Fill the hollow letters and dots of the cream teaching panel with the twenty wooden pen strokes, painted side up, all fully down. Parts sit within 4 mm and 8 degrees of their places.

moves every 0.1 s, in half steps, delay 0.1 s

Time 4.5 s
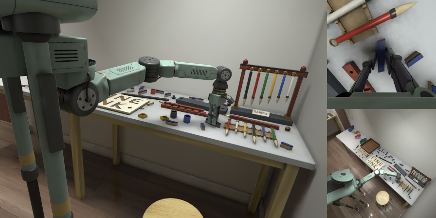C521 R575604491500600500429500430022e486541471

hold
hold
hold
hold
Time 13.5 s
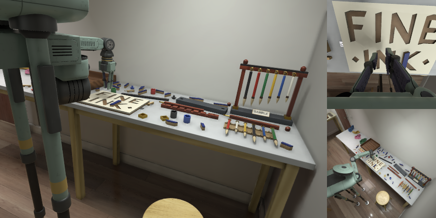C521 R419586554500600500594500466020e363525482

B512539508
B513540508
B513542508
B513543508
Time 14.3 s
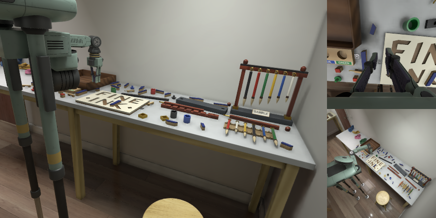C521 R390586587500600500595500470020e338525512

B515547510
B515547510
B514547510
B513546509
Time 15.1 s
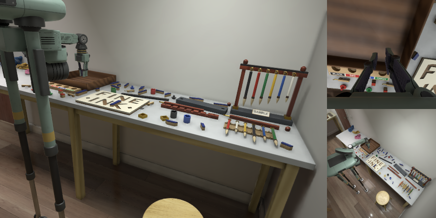C521 R356586621500600500597500475020e309525544

B512540508
B511538507
B511536507
B510534507
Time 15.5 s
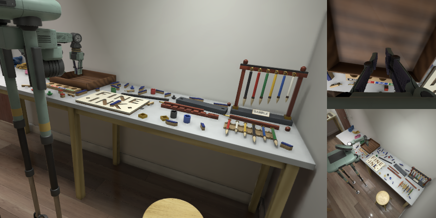C521 R341586636500600500597500478020e295525557

B510531506
B509529506
B508526505
B507524505
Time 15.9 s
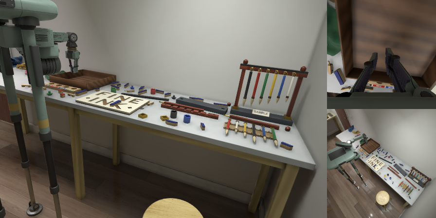C521 R329586646500600500598500479020e285525567

B507521504
B506517504
B504514503
B503511502
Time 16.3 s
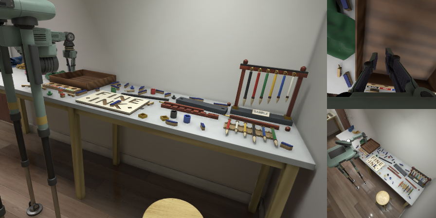C521 R322586653500600500598500481020e277525574

B502508501
B502504501
hold
hold
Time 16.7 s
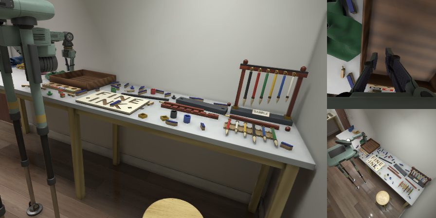C521 R319586655500600500598500481020e274525576

hold
hold
R496500511500498500500
R489500524500496500500
R478500549500494500500
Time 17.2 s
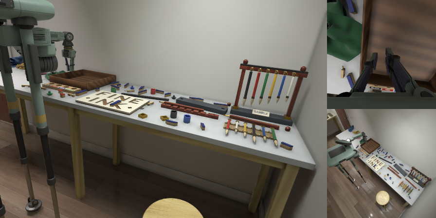C521 R319586656500600500598500482020e275525577

R467500571500490500500
R460500586500488500500
R456500595500486500500
R456504595502486500500
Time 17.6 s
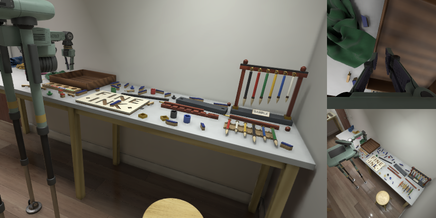C521 R312586669500600499599500488020e281528585

R459512592502488502500
R470526565502490502500
R482540539
R491536516
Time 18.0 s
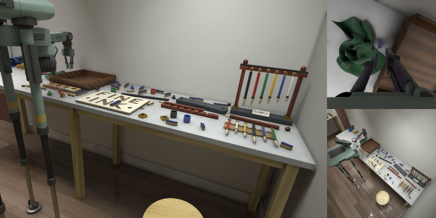C521 R304589687501600499600499497020e295534598

R497526505502498500500
R502514500
R500510500
hold
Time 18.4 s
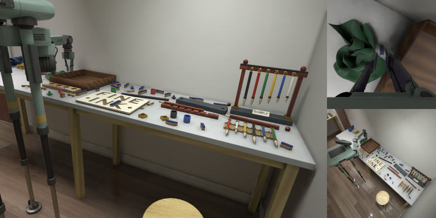C521 R303595689500600500600500499020e295537599

R500502500
hold
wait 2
R502506502
R502512502
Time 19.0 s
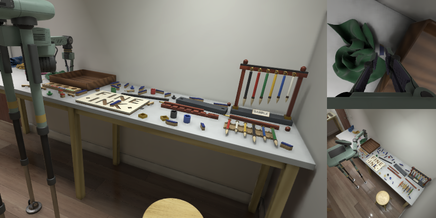C521 R303595689500600500600500499020e295538599

R502520502
R502522502
R502526502
R500528500
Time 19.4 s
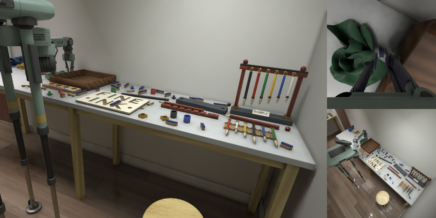C521 R304599690500600500600500499020e295539600

R500526500
R500518500
R500510500
hold
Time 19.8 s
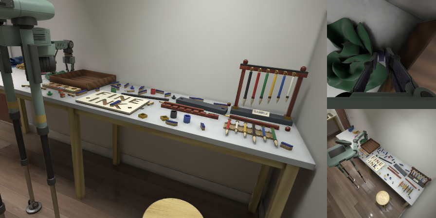C521 R304604690500600500600500499020e295542600

hold
R500498500500500500480
hold
hold
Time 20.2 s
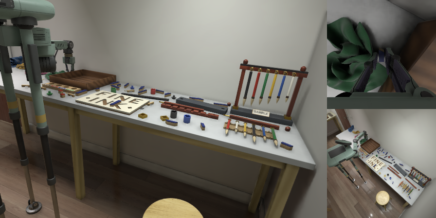C521 R303604690500600500600500499019e295542600

hold
hold
hold
hold
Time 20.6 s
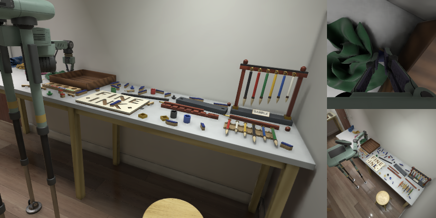C521 R304604690500600500600500499013e295542600

hold
R500488500
R500470500500502500500
R502440498500506500500
R507418493500514500500
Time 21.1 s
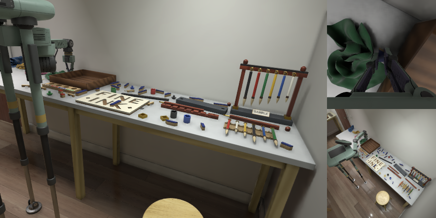C521 R303600690500600500600500498013e295541600

R526416473500524500500
R545428448500534500500
R561456429500538500500
R572480417498540500500
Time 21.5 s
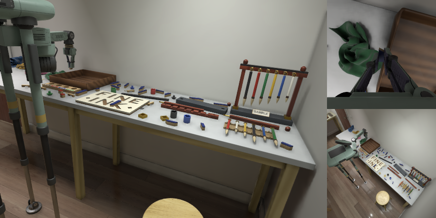C521 R310584682500600501598501478013e292531595

R579496414498540500500
R578500416496538499500
R579502412496540499500
R579502412498540498500
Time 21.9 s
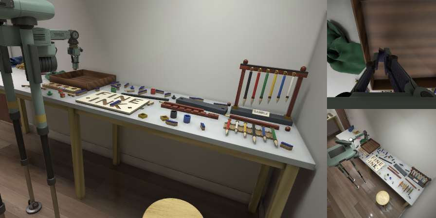C521 R327583665499600500588501452013e283526586

R577502414498538498500
R577502414498538500500
R579502414498540500500
R579502414498538500500
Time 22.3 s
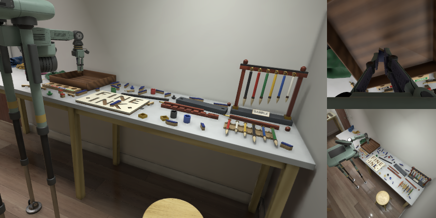C521 R343583646499600501570501429013e280524582

R579500414498538498500
R579500414498538498500
R579500414498540500500
R579502414498540500500
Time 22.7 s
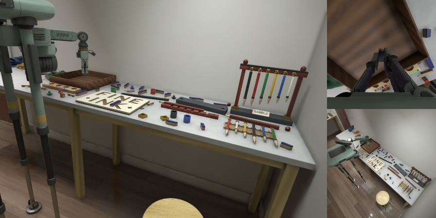C521 R359583629499600501548501412013e281522582

R578502416498538500500
R579500414498540498500
R579500414498540500500
R579500414498538500500e552506543
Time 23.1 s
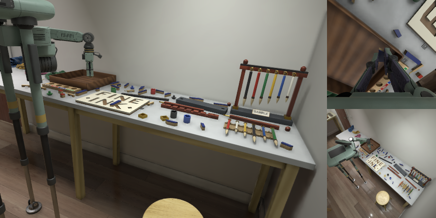C521 R375583611499600501521501402013e287521588

R579500414498538500500e560528555
R576500415498538498500e571526553
R576502415498538500500e580508547
R576506415498538500500
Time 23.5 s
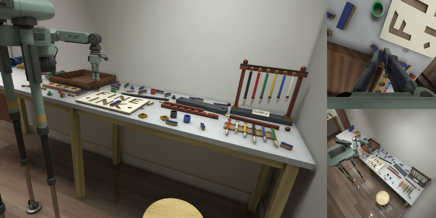C521 R392583593499600500493500400013e300524598

R571520421498538500500
R563536429500536498500
R539552457500526498500
R518560483498516498500
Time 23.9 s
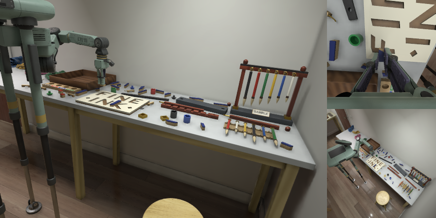C521 R406588577499600501467501406013e320523606

R503552496
R500532500
R500518500
R500510502
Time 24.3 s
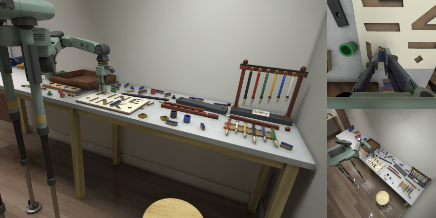C521 R407598576500600500462500407013e323528608

R500506502
hold
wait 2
R500502500
R502506502
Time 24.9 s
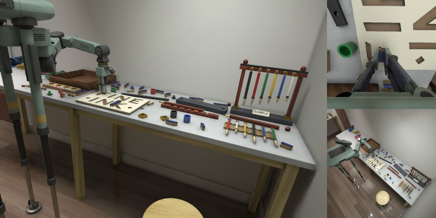C521 R407599576500600500462500407013e323529608

R502508502
R500508500
R498506500
R500506500
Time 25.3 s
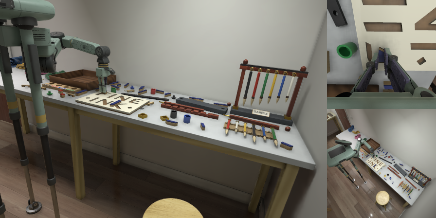C521 R407600576500600500462500407013e324530609

R500508500
R500510500
R500510500
R500506500
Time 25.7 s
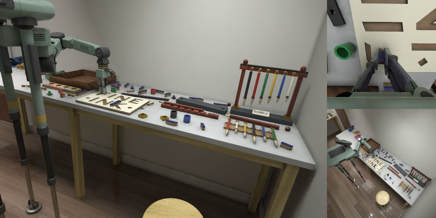C521 R407602576500600500462500407013e324530609

hold
hold
R500500500500500500510
R500500500500500500506
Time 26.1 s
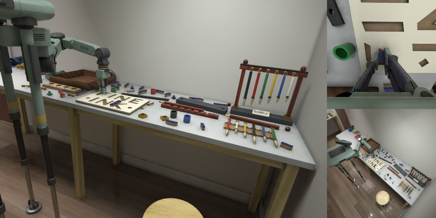C521 R407602576500600500462500407013e324531609

hold
hold
R500494500
R500482500
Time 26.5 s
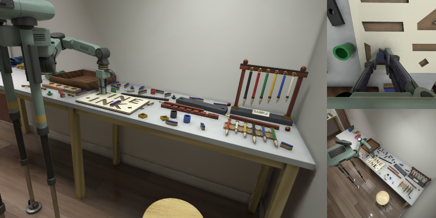C521 R407602576500600500462500407019e324531609

R504460503502506500500
R509438508502518500500
R522434521500528500519
R540446537500534502500
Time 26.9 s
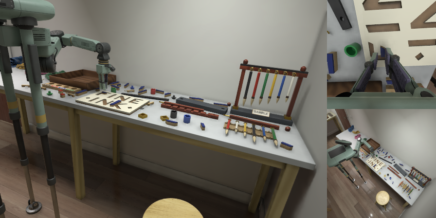C521 R409593578500600501455501411019e324527608

R557466550500538502500
R566482558500540500500
R567494561500540500500
R567500563500540500500
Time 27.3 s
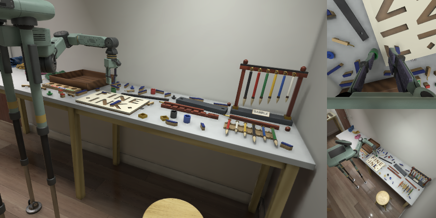C521 R420586588499600500432500427038e332527609

R569502563500540498500
R567502563500538498500
R567500563502538498500
R567500561502540498500
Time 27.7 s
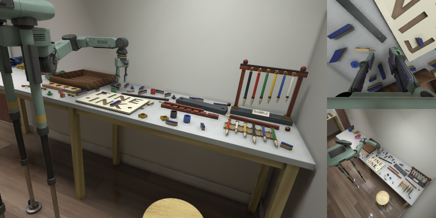C521 R435586601500600499414499449038e344532611

R569502563502540498500
R569502563502540498500
R569500563502540498500
R567500563502540500500
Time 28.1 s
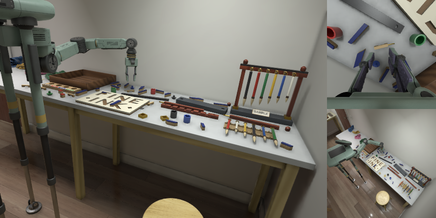C521 R449586615500600500403500476038e357534611

R565504560502538498500
R565508560502538498500
R557518552502532498500
R540534537502524498500
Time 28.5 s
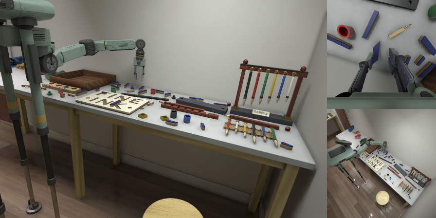C521 R462587627499600499400499504038e373537607

R521540518502516498500
R509534508
R503522505
R500510502
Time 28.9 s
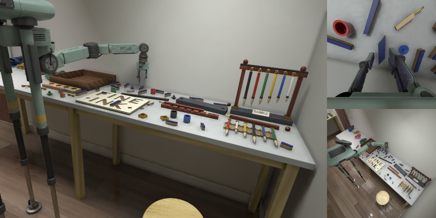C521 R466594631500600500401500513038e380541604

R500506500
hold
R500502500
hold
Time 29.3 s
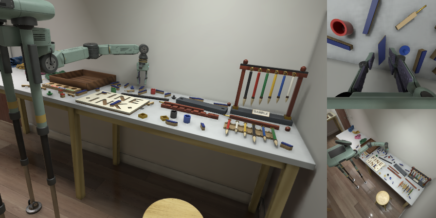C521 R466595631500600500401500513038e380541605

hold
R500510500
R500522502
R498532502
R498536502
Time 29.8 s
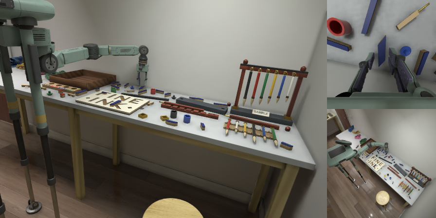C521 R466598631500600500401500513038e380543605

R500530500
R500524500
hold
R500504500
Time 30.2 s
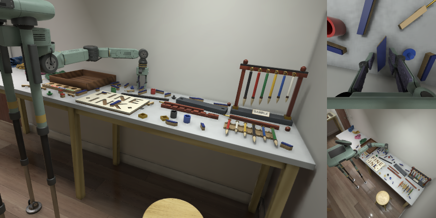C521 R466604631500600500401500513038e379546605

hold
R500500500500500500462
R500500500
hold
hold
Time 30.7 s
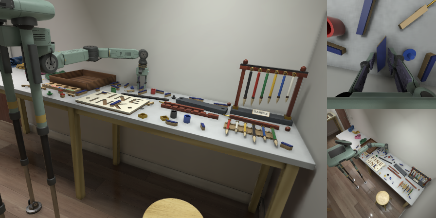C521 R466604631500600500401500513030e379546605

hold
hold
hold
hold
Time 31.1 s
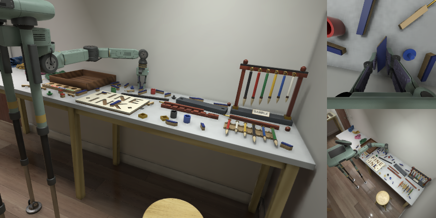C521 R466604631500600500401500513021e379546605

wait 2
R500486500
R500468500500498500500
R498440498
R496420491500496500500
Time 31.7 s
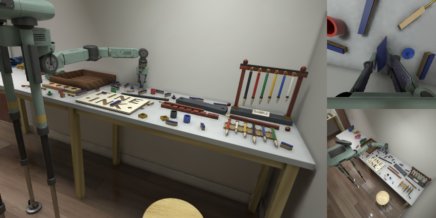C521 R466601631500600500401500513021e379544605

R484414468500492500500
R469428441498488500500
R457454418500488502500
R450480404498488502500
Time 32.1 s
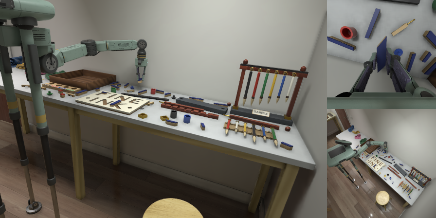C521 R463585625501600501400500507021e375536606

R449496400498488502500
R447500397498488502500
R446502395498488502500
R446502395498486500500
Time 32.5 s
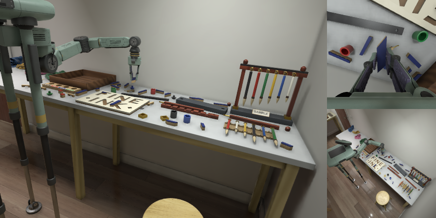C521 R452582604500600501400500499021e363532609

R446502395498486500500
R447500397498488502500e479498504
R448500396498488502500e485494501
R447502397498488502500
